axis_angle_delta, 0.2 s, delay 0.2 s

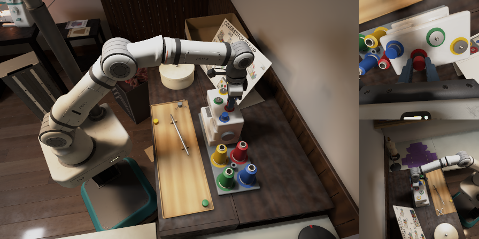R 343 606 1099, -1 0 -100, -79 61 0, 24. Base. Camera 721 135 1762, -52 31 -80, 57 82 -5

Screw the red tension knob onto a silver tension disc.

position: -0.1 0.0 -1.4; rotation: 0.04 -0.02 -1.00 1.5; gripper: 0.0
base: 0.0 0.0 0.0
